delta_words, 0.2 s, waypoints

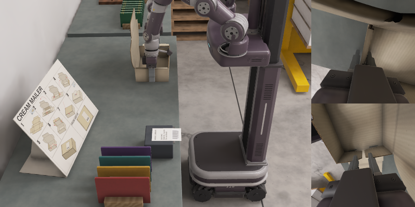R -38 1023 1968, -1 100 1, -100 -1 5, 32. L -50 1080 1718, -1 98 -17, 4 17 98, 21. Base. Camera 1103, -2 58 81, 100 3 0

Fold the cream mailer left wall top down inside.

R right 1 down 8 away 1 tipaway 0 open 3 L down 1 near 1 tipnear 1 close 9
